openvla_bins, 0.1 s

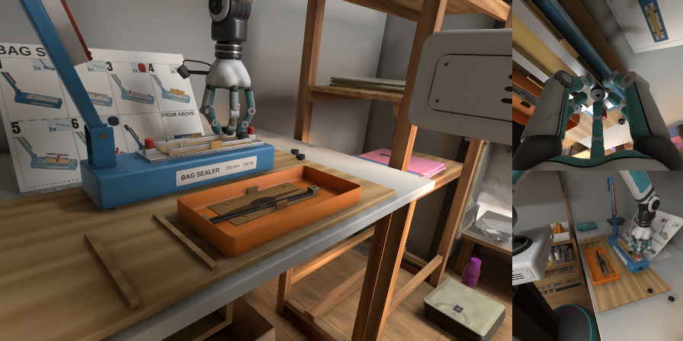R -69 -102 732, -6 94 33, 78 -17 60, 35, tips 0 -26 146, 25 -8 147, 15 21 146, -15 21 146, -24 -8 146. Base. Camera 264, 6 -94 -33

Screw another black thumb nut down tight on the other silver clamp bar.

129 128 128 130 90 114 57 128 128 128 128 128 128 128 128 128 128 128 128 128 128 128 128 128 128
